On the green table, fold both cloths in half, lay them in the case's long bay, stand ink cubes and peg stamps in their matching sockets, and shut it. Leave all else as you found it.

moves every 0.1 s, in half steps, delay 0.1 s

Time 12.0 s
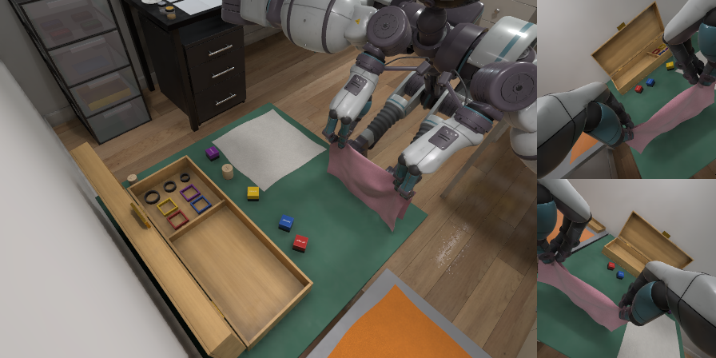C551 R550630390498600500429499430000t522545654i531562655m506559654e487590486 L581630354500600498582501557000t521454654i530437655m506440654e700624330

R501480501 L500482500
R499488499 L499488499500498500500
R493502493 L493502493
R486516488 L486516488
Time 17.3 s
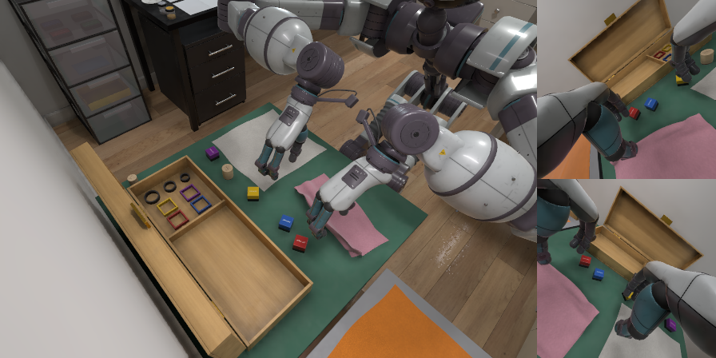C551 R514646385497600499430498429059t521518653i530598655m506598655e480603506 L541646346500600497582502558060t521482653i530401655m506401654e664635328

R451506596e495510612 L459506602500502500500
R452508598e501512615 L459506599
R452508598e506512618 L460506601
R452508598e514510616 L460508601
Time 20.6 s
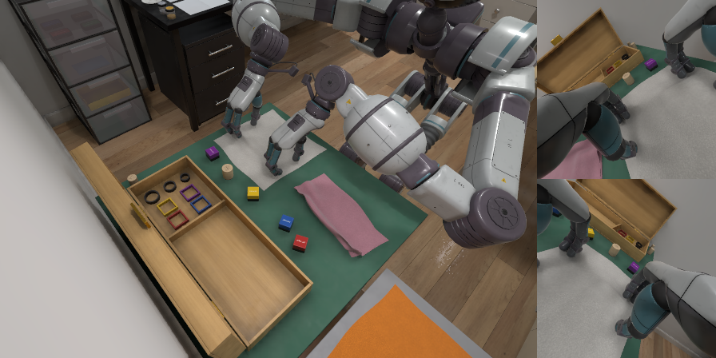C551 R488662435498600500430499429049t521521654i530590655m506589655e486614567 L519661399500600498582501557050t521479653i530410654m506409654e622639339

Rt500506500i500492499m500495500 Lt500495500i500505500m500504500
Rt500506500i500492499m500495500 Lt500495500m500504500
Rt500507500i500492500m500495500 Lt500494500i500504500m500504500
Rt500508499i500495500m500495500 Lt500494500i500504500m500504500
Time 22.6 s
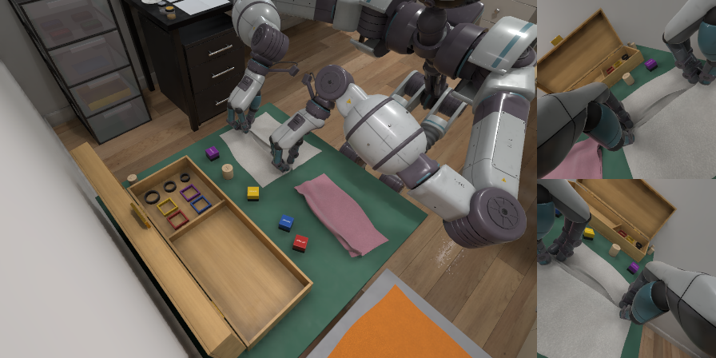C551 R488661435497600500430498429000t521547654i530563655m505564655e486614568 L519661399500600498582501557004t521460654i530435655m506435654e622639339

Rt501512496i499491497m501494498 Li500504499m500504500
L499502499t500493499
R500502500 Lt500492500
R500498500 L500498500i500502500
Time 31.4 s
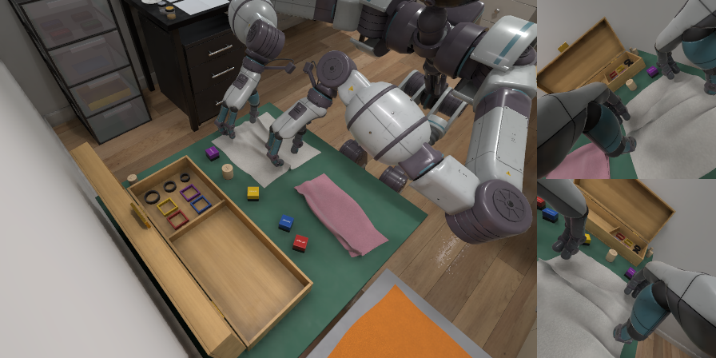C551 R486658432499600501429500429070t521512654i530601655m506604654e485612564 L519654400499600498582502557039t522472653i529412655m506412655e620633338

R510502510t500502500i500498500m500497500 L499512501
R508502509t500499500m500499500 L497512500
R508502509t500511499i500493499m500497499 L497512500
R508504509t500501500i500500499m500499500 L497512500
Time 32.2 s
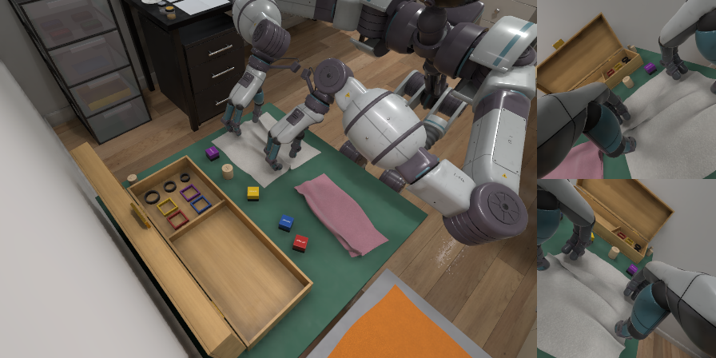C551 R489659435498600500429498429059t521518654i530598655m506598654e486613567 L518659401500600498582502557039t522471653i530412655m506412654e620636339

R500516500 L500514500
R500512500 L500510500
hold
hold
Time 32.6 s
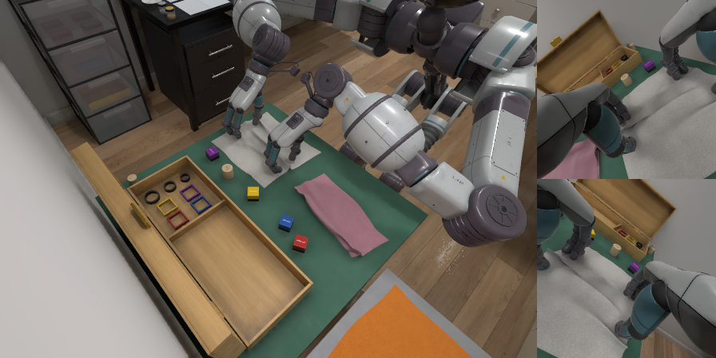C551 R489662435498600500429499429059t521518653i530598655m506598654e486614568 L518661401499600498582502557039t522471653i530412655m506412654e621637339

hold
Rt500503500i500497500m500498500 L501504499t500498500i500503500m500503500
R499502501t500505500i500494500m500495500 Lt500496500i500505500m500505500
Lm500505500
Rt500505500i500494500m500495500 L500504497t499496500i500505500m500505500
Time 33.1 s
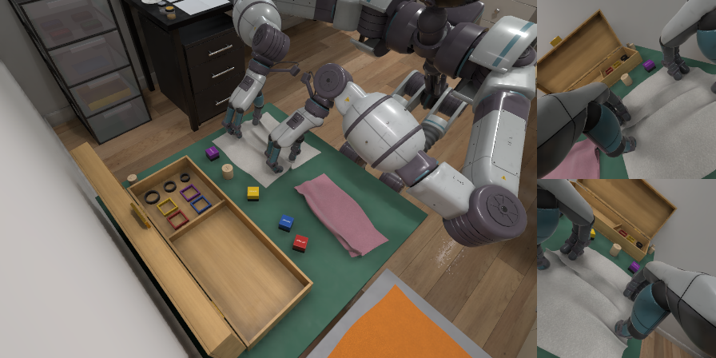C551 R489662436498600500429499429054t521520654i530595655m506595654e486614568 L518661401499600498582501557034t522470653i530415655m506416655e621637339

Rt500505500i500493500m500495500 Lt499495500i500505500m500505500e501494499
Ri500493500m500495500 Lt499495500i500505500m500505500
Rt500505500i500493500m499495500 Lt499494500i500506500m500505500
Rt500506499i500492499m499495500 Lt499498500i500506500m500505500
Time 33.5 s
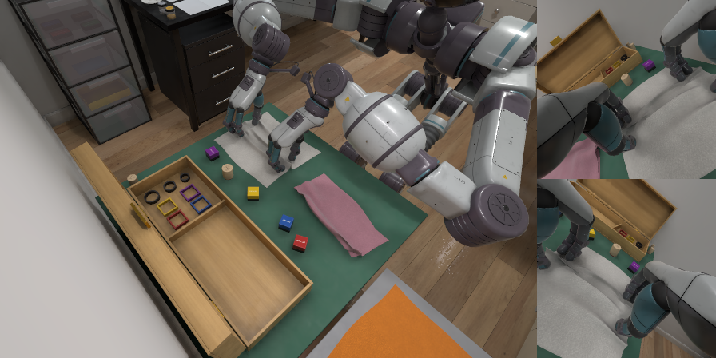C551 R489662436498600500429499429045t521522654i530587655m506589654e486614568 L518661401500600498582501557027t522469654i530421655m506422655e621637338

Rt500506499i500492499m500495500 Lt499498499i500506500m500505500
Rt500506500i500493500m500495500 Li500506500m500505500
Rt500505500i500495500m500495500 L499504499i500506500m500505500
Rt500505500i500494500m500495500 Li500507500m500505500
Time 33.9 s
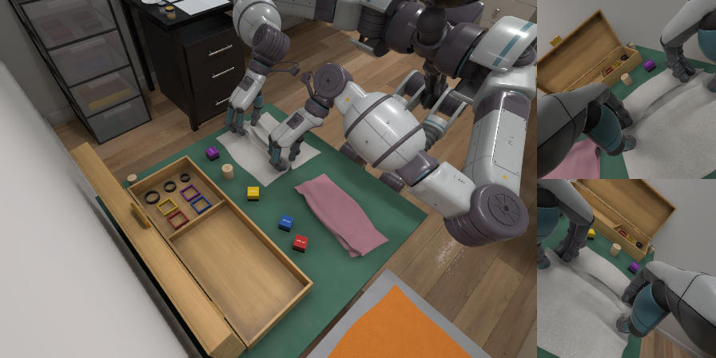C551 R489662436498600500429499429034t521527653i530580655m506583654e486614568 L518661400500600498582501557020t522468653i530428655m506428655e621637338

Rt500506500i500493499m500495500 Li500507499m500505500
Rt500506500i500493500m500495500 Li500503499m500506500
Rt500506500i500494500m500495500 Lm500506500
Rt500508500i500494500m500495500 Lm500506499
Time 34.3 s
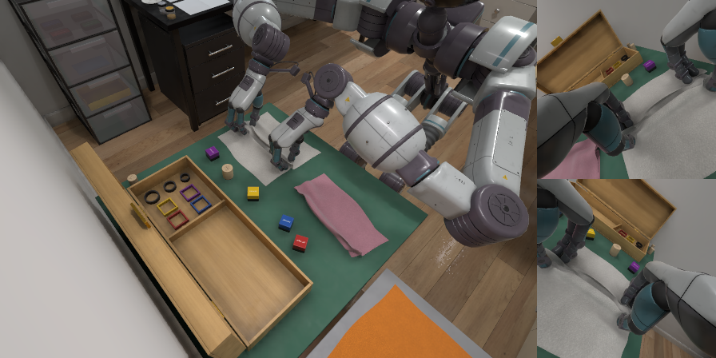C551 R489661436498600500429499429023t521531654i530573655m506576655e486614568 L518661400499600498582502557013t521467653i530432655m506434655e621637338

Rt500508499i500493499m500495500 Lt500496500i499504499m500501499
Rt500507499i500492499m500495500 Lt501492499i499506499m500501499
Rt500507499i500492499m500495500 Lt501489498i499509498m500502499
Rt500505500i500498499m500495500 Lt501490498
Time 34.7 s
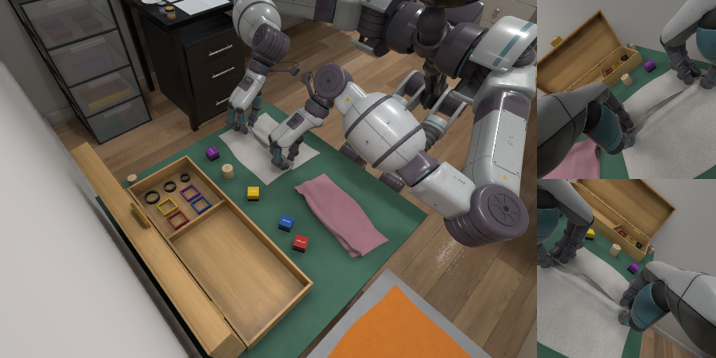C551 R489661435498600500429498429010t521539653i530569656m506570655e486614568 L518661400499600498582502557006t522462653i530435655m506437654e621637338

Rt500505500m500494500 Lt500493498i500506498m500503499
Rt500504500i500500499m500494500 L500500500t500494499m500503499
Rt500505500m500494500 Lt500494499
Rt500506500 Li500505499
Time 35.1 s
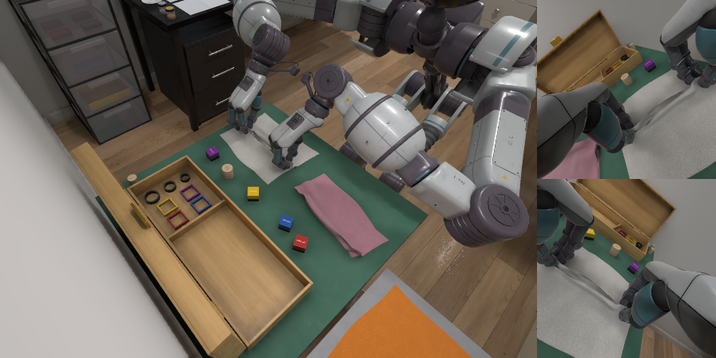C551 R489662436498600500429498429002t522544653i530568655m506564655e487614568 L518661400499600498582502557000t522458652i530439654m506440653e621637338

Rt500507500 Lt500494499m501502500
Rt500508499 Lt500493499i500506498
Rt500506498i500498499m500497498 Lt500492498i499506498m500502500
R499502499t500509497i500495499m501495498 Li499507498
Rt501513496i499492498m501494497 L499500499t500492498
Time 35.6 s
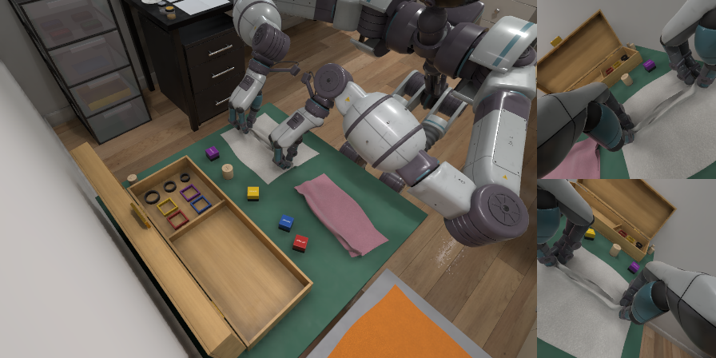C551 R489661436498600500429499429000t522546655i530568655m505563656e486614568 L518661400499600498582502557000t522458653i530439654m506441654e621637338

R500498500t501514496 L499498499
R500486500 L500486500
R500472500i500493497 L500472500
R500452500e499480496 L500452500
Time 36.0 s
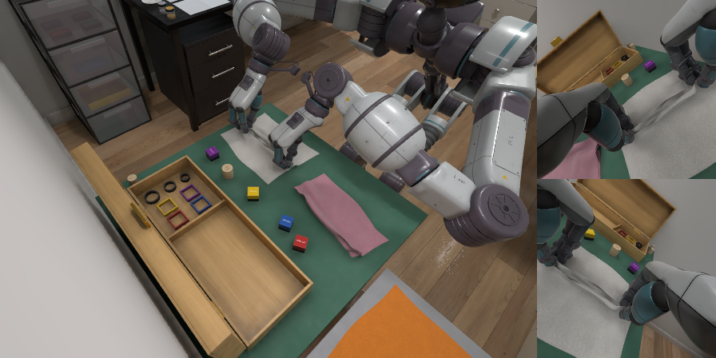C551 R489660436498600500429499429000t522546654i529566655m506562656e486613568 L518660400500600498582502557000t522458653i529440654m506442654e621636338

R500440500e499474496 L499442501e486464500
R501442499 L499444501e487460501
R501454499 L499452501e493452498
R500476500 L500476500e497466497
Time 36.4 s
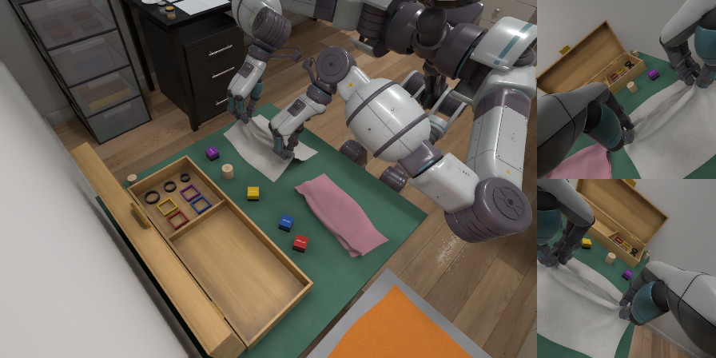C551 R489650435498600500429498429000t522546654i530566655m506562656e486609567 L518649400499600498582502557000t522458653i529440654m506442654e619630338

hold
hold
L500500500
hold
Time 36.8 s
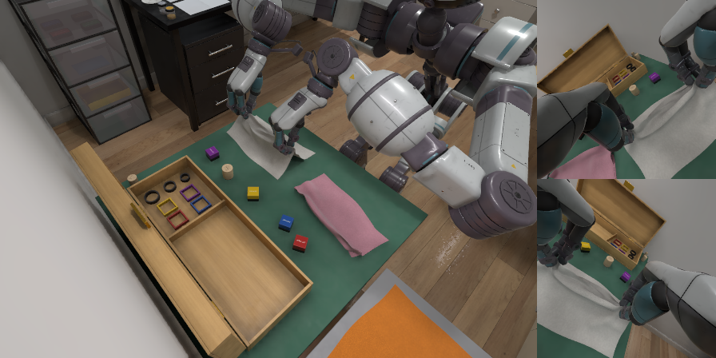C551 R489647435498600500429499429000t522546654i530566655m506562656e486608567 L518646401499600498582502557000t522458653i529440654m506442654e618625338

hold
hold
R515486513 L515486513e501480499
R532470525 L532470528e506442495
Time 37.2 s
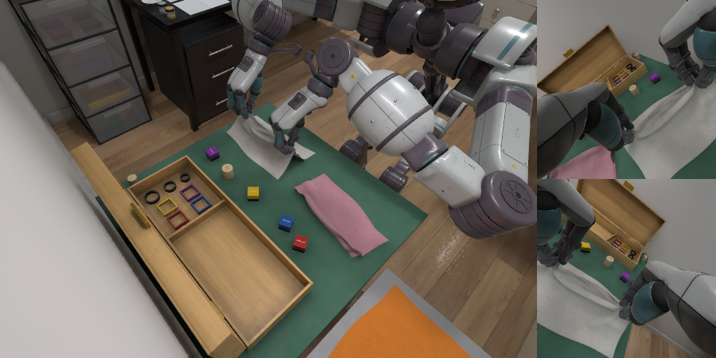C551 R489647435498600500429499429000t522546654i530566655m506562656e486608567 L518646401499600498582502557000t522458653i529440654m506442654e619625338

R546456540 L546456540e512406492
R547458541 L550454541e514396495
R532474528 L535470528e511424498
R510494507 L511492509t501491498e508456500
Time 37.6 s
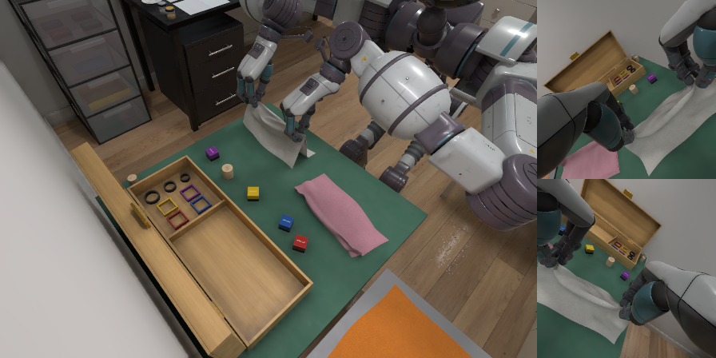C551 R497639442497600500429498429000t522546654i530566655m506562656e488606571 L526639407499600497582502557000t522458653i529440654m506442654e621610336

R485524484 L482524484e504496499
R463542466 L463540466501498499500e501518499
R454552460 L454554460e499532499
R452550460 L452550460500500500500e497532500
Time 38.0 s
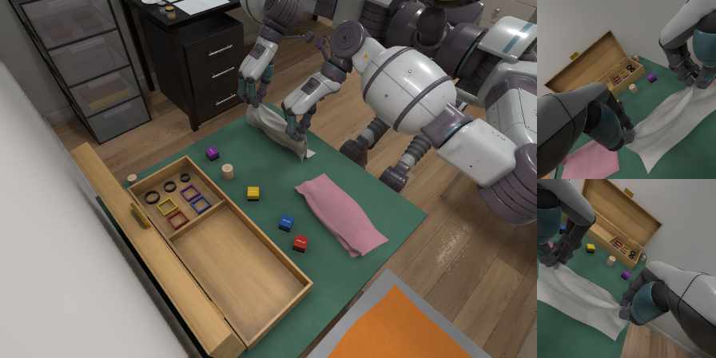C551 R495642440498600500430499429000t522546654i530566655m506562656e488607570 L524642406500600498582501558000t522458653i529440654m506442654e622606336

R453548462 L454550463e501528499
R456548462 L457548463e500528500
R459542465 L460540463
R461538468 L463538466
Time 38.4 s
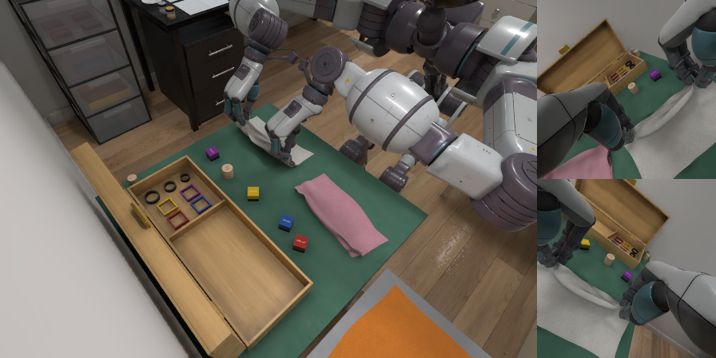C551 R486652432498600501429499429000t522546654i530566655m506562656e485610564 L515652398501600498582501558000t522458653i529440654m506442654e621612336

R465528472 L465530472e494534503
R472524477 L471524478e494534503
R483514485 L482514487
R493506496 L495504494
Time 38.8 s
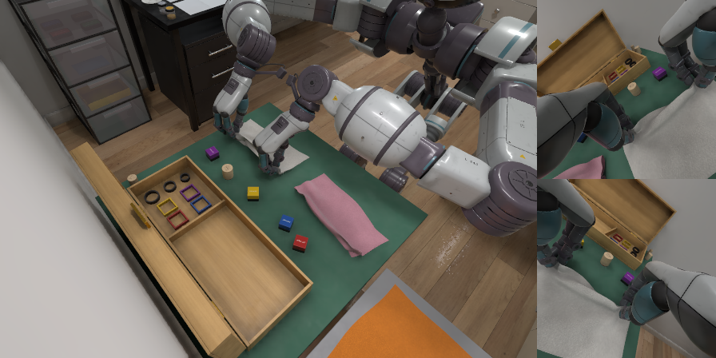C551 R479659426498600501429499429000t522546654i530566655m506562656e483613559 L508659392501600498582501558000t522458653i529440654m506442654e620618337

hold
L501500501
hold
hold
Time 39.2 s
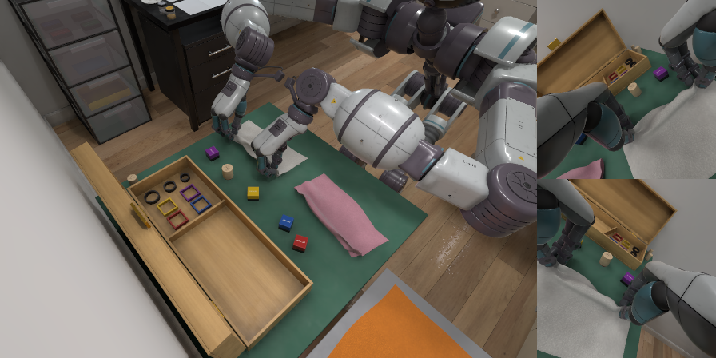C551 R478660426498600500429499429000t522546654i530566655m506562656e483613559 L507659391500600498582501558000t522458653i529440654m506442654e620619337

hold
hold
hold
hold
R503472500 L503474500
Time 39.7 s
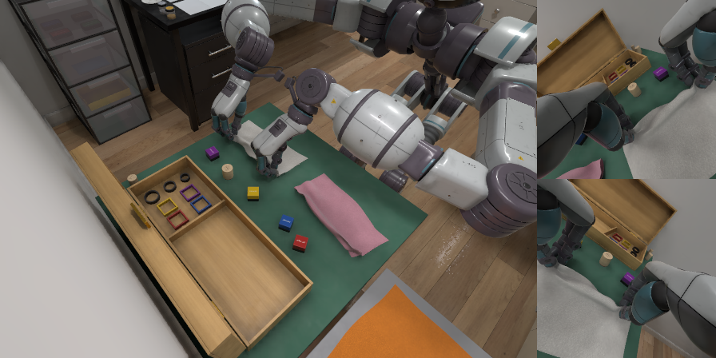C551 R478660426498600500429499429000t522546654i530566655m506562656e483613559 L507659391500600498582501558000t522458653i529440654m506442654e620619337

R507442502 L506444500
R511412503e500464494 L510412502e500452500
R511400503e499458490 L511398503e499442501
R511390500500502503500e499456484 L511390500e501436501
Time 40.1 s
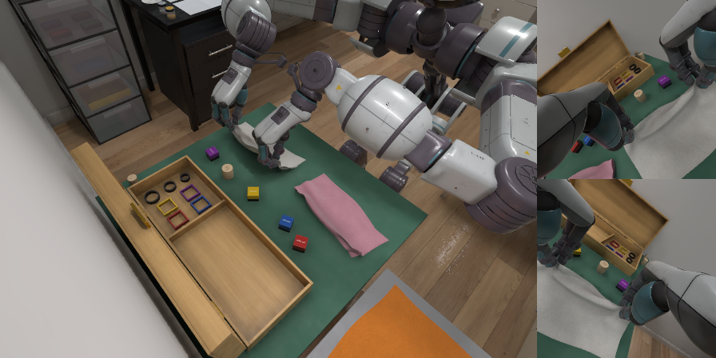C551 R479647426498600500429498429000t522546654i530566655m506562656e483610559 L508647391500600498582502558000t522458653i529440654m506442654e620614336

R512394492e495462474 L512394492500500500500
R511404465499500501500e492458450 L512404466497500503500
R512422437497498503500 L512424440497500503500
R510446408496498504500 L508448410497498506500
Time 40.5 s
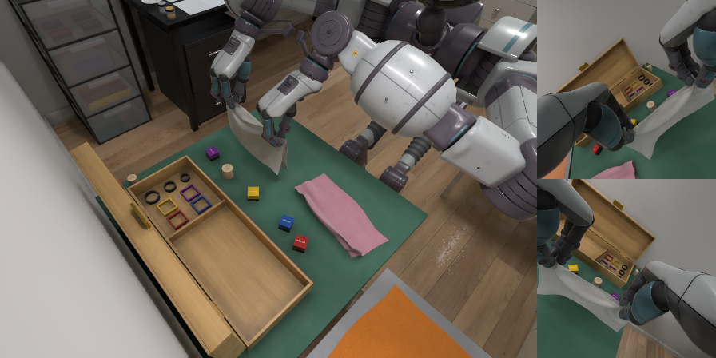C551 R481626422497600499429497430000t522546654i530566655m506562656e483601554 L511626388498600496582504558000t522458653i529440654m506442654e622603336

R506474395496498507500 L506476395497498506500
R502490388496498507500e489488398 L505490388496498507500
R501492387493498507500e494484401 L505492388494498508500e559508481
R502492388493500507500e499486402 L506490390494498508500e556508483
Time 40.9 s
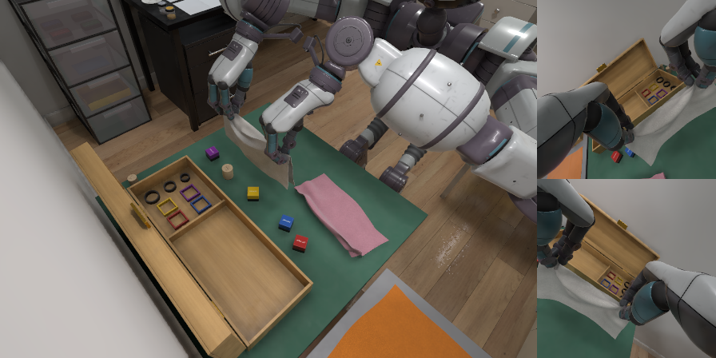C551 R482620401493600496430492429000t522546654i530566655m506562656e480597534 L512620366494600494581508558000t522458653i529440654m506442654e632602332

R505488388491500508500e503488404 L505486391494500508500e553506486
R505492388491498508500e506494404 L505492391494500508500e548512487
R502492388491498508500e510494405 L505492388494498508500e543508490
R502492388493498507500e515496406 L506492390494498508500e543510490
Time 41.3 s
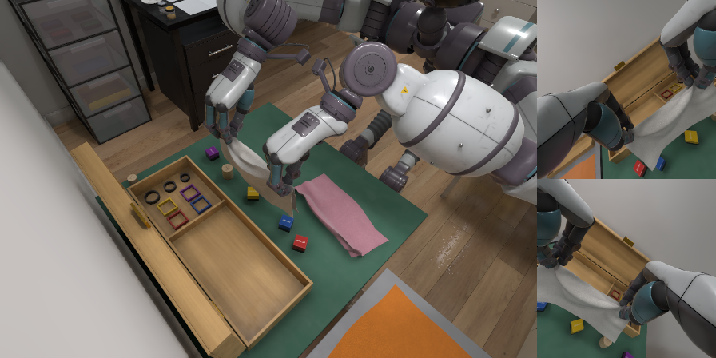C551 R483618377489599491431486429000t522546654i530566655m506562656e480594513 L512618343489599490580514558000t522458653i529440654m506442654e643604329

R502492388491498508500e517496407 L505490391494498508500e537512493
R495496392491498508500e520500413 L499496394493498510500e523514495
R485502396490498510500e521506423 L486502398491498511500e516514496
R467514407487500512500e516514438 L469514409490498512500e501518499
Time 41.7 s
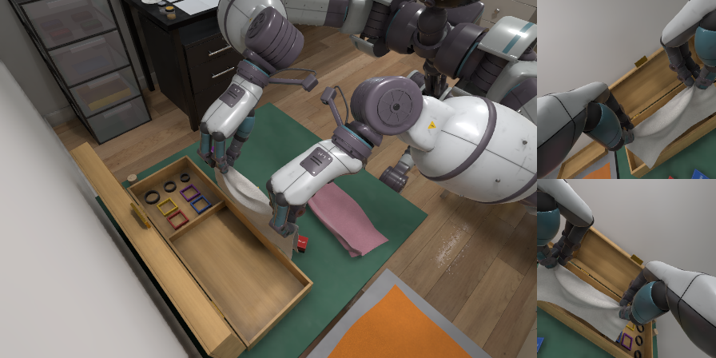C551 R482616355484598487433480429000t522546654i530566655m506562656e484593494 L512616321484598486578521559000t522458653i529440654m506442654e650606328

R454524419484500512500e511524454 L456522421488500514500e492524500
R441530432484500512500e507530466 L445530433490500515500e480528502
R439530442484500512500e505532473 L441530443490500515500e472528505
R446528455487500512500e502530482 L446528455488500514500e470526506
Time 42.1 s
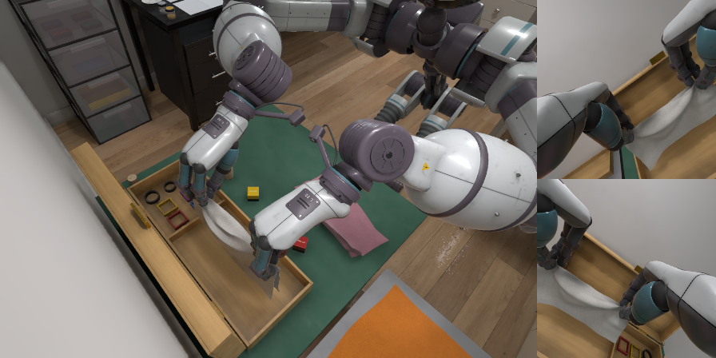C551 R472621338477595478435468431000t522546654i530566655m506562656e487596482 L503621304476595480576531558000t522458653i529440654m506442654e648610328

R459522465488498511500e502524487 L459522465491500511500e479522504
R477514481 L476512484494500508500
R490506495 L492504497
hold
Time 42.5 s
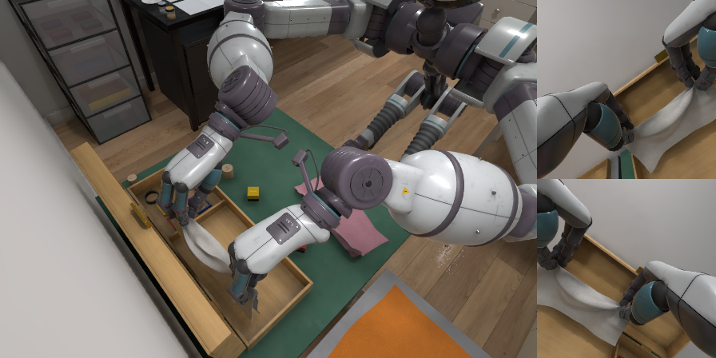C551 R465625331472592473437461432000t522546654i530566655m506562656e488601478 L495624298470592475574539556000t522458653i529440654m506442654e643614329

hold
hold
hold
R499502499 L499502499
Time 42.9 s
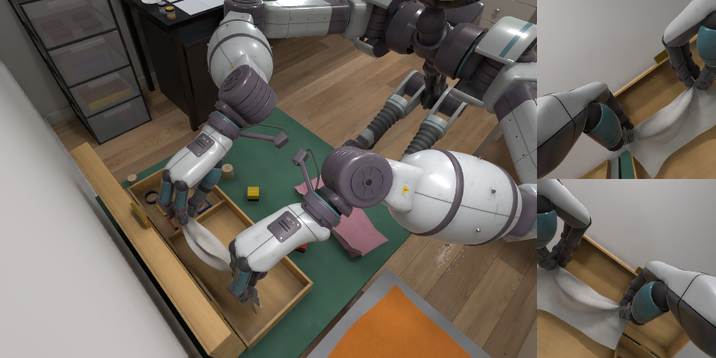C551 R465624332472592472437461433000t522546654i530566655m506562656e488601479 L495624298470592475573539556000t522458653i529440654m506442654e644614329

R497500500
R497500500 L497500500
hold
hold
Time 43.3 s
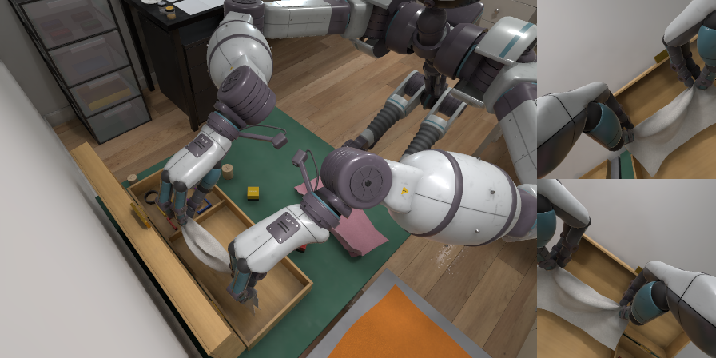C551 R465624331472592472437461433000t522546654i530566655m506562656e488601479 L495624298470592475573539556000t522458653i529440654m506442654e643614329

hold
hold
hold
R497502494493500507500 L499502496496500507500
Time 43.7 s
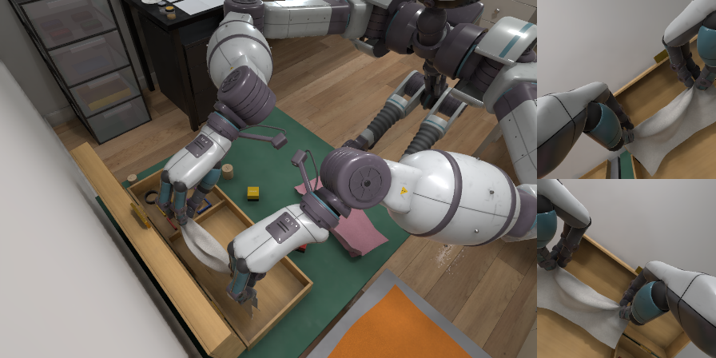C551 R465624331472592472437461433000t522546654i530566655m506562656e488601479 L495624298470592475573539556000t522458653i529440654m506442654e643614329

R495506491487500512500 L496506493490500512500
R499518496488500511500 L500516494490500512500
R504524502 L503522503
R510530507501500499500 L508528509501500499500
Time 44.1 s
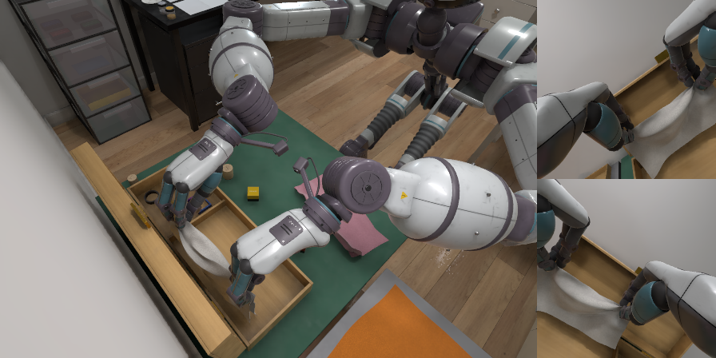C551 R464626330466588466440452436000t522546654i530566655m506562656e487604480 L495626297464588470570547553000t522458653i529440654m506442654e646617328

R514530512507500493500e498502504 L514530512506500492500
R514534512512500489500e502498496 L514534512507500487500
R510538510513500488500e502502496 L511540509510500485500
R505544506516500485500e505504487 L505544506515500483500
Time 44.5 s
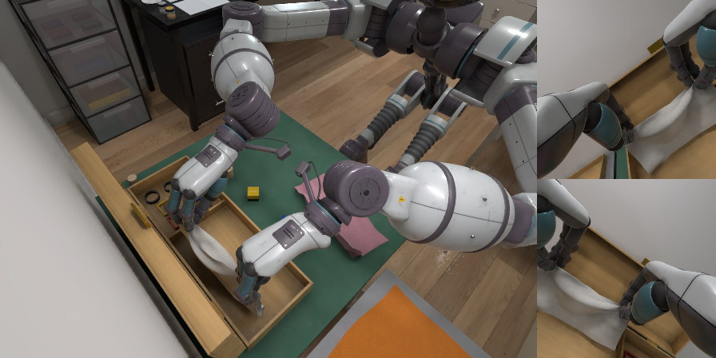C551 R467633333471591471438459433000t522546654i530566655m506562656e486606481 L497633299469591474573541555000t522458653i529440654m506442654e647619328

R504550504519500482500e506504483 L504548504516500479500
R514550509520500481500e506502483 L512548513518500478500e481490504
R526552522525500479500 L523552525519500474500e489492502
R533550532526500478500 L534550531521500472500e493494501
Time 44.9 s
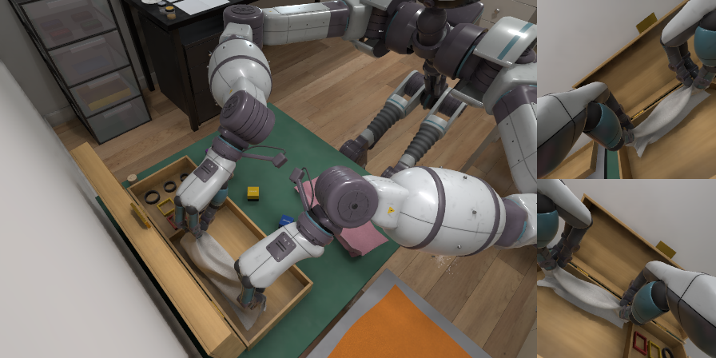C551 R469644335483597484434476429000t522546654i530566655m506562656e487607478 L500644302483597485577523559000t522458653i529440654m506442654e644619329

R536552535525500477500 L537552534521500472500
R532550528526500475500 L532548528521500472500
R526540522526500478500 L523540522519500474500
R517520512517500486500 L512522513513500482500
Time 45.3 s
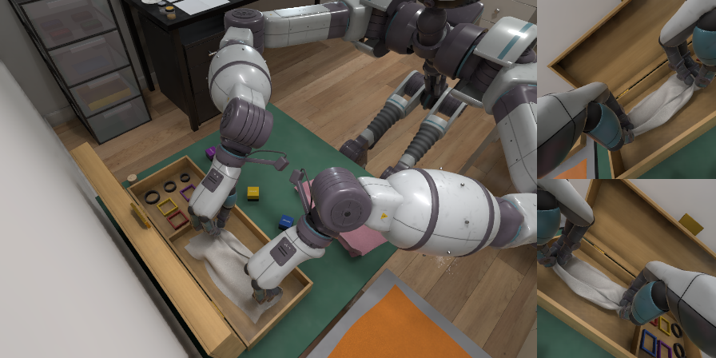C551 R477654342499600502432500427000t522546654i530566655m506562656e488609476 L508654308502600499580500560000t522458653i529440654m506442654e643619329

L505508506t501491497
R499498501
hold
hold
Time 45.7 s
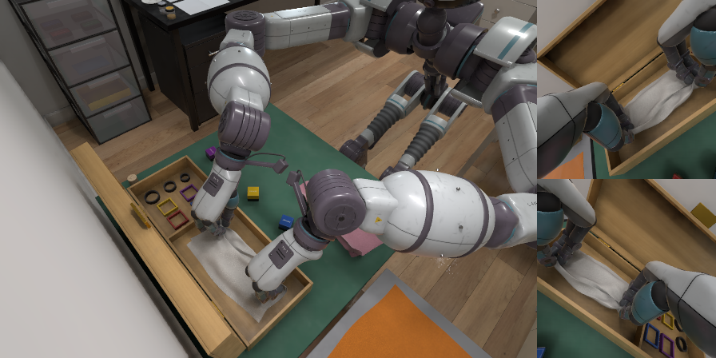C551 R478656343503600507432507427000t522546654i530566655m506562656e489609474 L509656310507600503580493560000t521458653i529440654m506442654e640619329

hold
R500500500
L500498500
R500498500t500513496 Lt501491498i500505498
R500494500t500505498i500501500m500503499 L500492500t501496499i500497501m500493501
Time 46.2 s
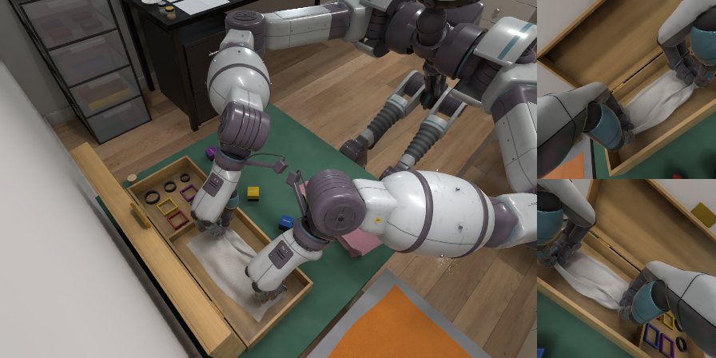C551 R478656343503600507432507427000t522546654i530566655m506562656e489609474 L509656310507600503579493560000t521458653i529440654m506442654e640619330

R500484500t499491499i500513501m500518501 L500484500t500507500i501482502m500481502
R503462500t499481499i500522500m500523500e503476500 L501462501t500514500i500477501m500476501
R511446506t499479500m500518500e501468504 L510446505t500516501i500476501m500476501
R542450524499504501500t500487500m500512499e494470522 L536450518500504503500i500484499m500485499
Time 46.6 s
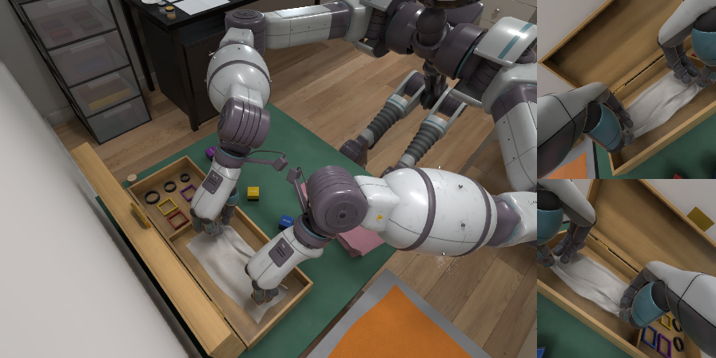C551 R478653343503600507432507427017t521540653i530577655m506577656e489607474 L509652310507600503579493560017t521463653i530427656m506426655e640617330

R574472543499508501500i500504500m500506499e488484531 L564470530500508503500t500504500
R593486552497508503500e486486535 L581488536498508504500
R599494555497508503500e488490534 L587494539498508504500
R599502558499510501500e491494525 L586500542499510501500
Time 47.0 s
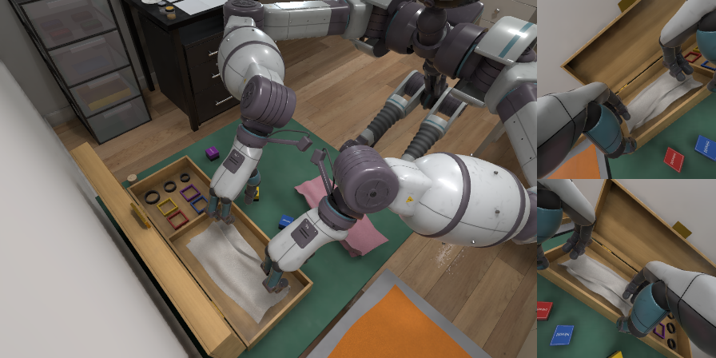C551 R491645350502600504429504430041t521527653i530589655m506589654e487602479 L520645315505600501582496557042t521473653i530412655m506411654e652615327

R600502557499510501500e495492515 L585500541499510501500
R600500557499508501500e497492511 L585502541500510503500
R600500557499508501500e500494503 L588502541500510503500
R600502557499508501500e504492493 L586502542500508503500
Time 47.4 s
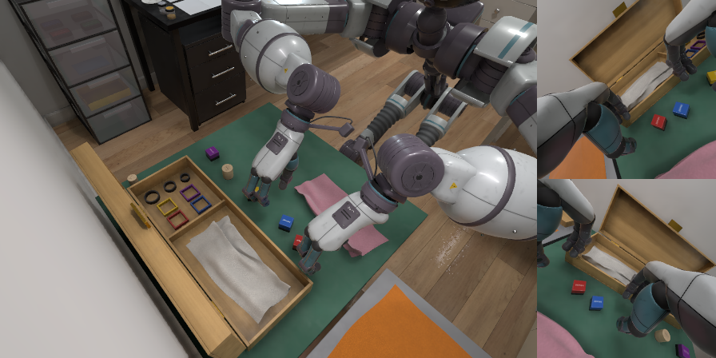C551 R511645362500600501424500434042t521527653i530589655m506589654e485601484 L537645323502600499586499552042t521473653i530411655m506411654e671616326

R592506551500508503500e505490490 L578504536500508503500
R565520537501506501500 L556520527501506501500
R538534519 L531534515
R514530506 L511530506501502499500
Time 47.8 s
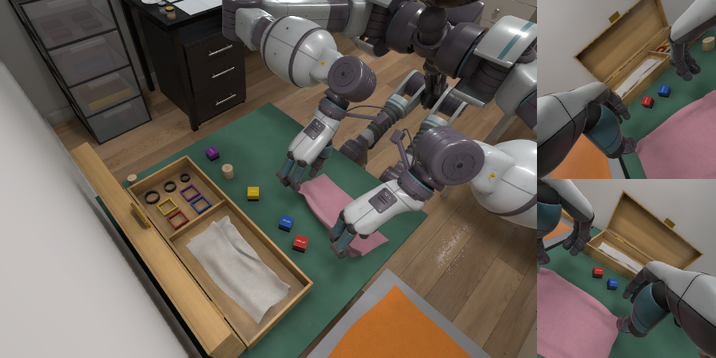C551 R529646372497600499421497439042t521527653i530589655m506589654e486600484 L553646330499600497588502547042t521473653i530411655m506411654e688617327

hold
hold
hold
hold
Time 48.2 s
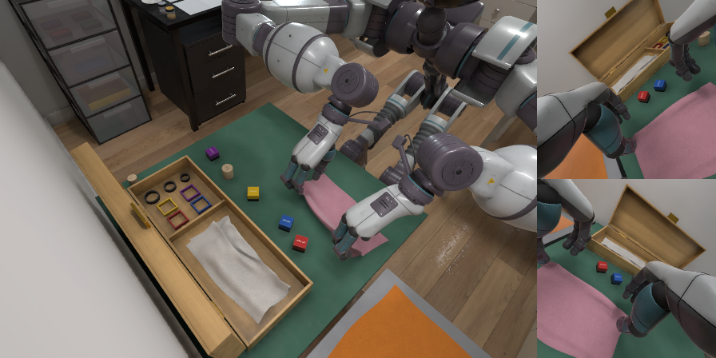C551 R531650373498600500421499439042t521527653i530589655m506589654e486602483 L554650331499600498589502546042t521473653i530411655m506411654e690619328

hold
hold
R501500501
L500500500
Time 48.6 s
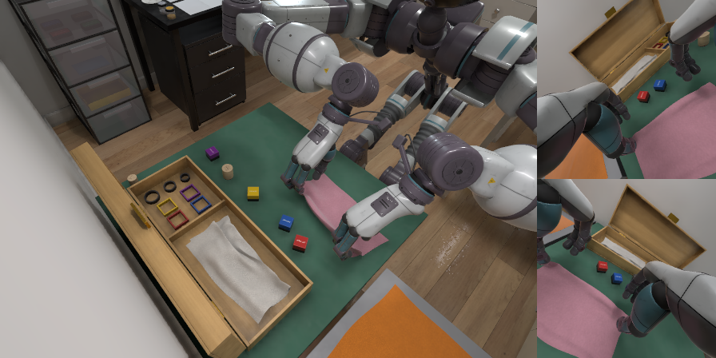C551 R531650373498600500421499439042t521527653i530589655m506589654e486602483 L554650331500600498589501546042t521473653i530411655m506411654e690619328

hold
hold
R500516500 L501518504
R499534501 L505534509
